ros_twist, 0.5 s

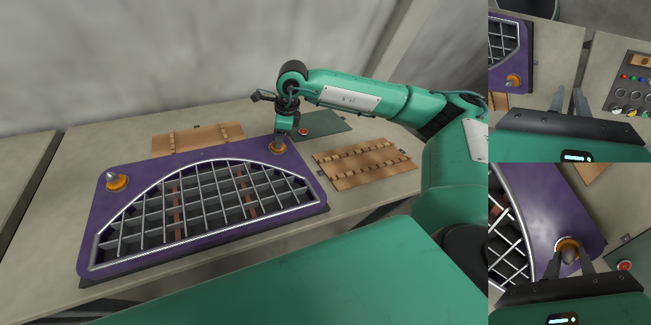R 516 -263 927, 0 0 -100, 88 -48 0, 35. L 413 483 1107, 0 0 -100, -1 100 0, 22. Base. Head -17 50. Camera 128 -22 1345, 61 -19 -77, -29 -96 0

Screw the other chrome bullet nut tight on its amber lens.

right_twist: {linear: {x: 0.000, y: 0.001, z: -0.001}, angular: {x: 0.00, y: 0.00, z: 0.01}}
right_gripper: {position: 0.012}
left_twist: {linear: {x: 0.000, y: 0.000, z: 0.000}, angular: {x: 0.00, y: 0.00, z: 0.00}}
left_gripper: {position: 0.022}
cmd_vel: {linear: {x: 0.000, y: 0.000}, angular: {z: 0.000}}
head: {pan: 0.00, tilt: 0.00}
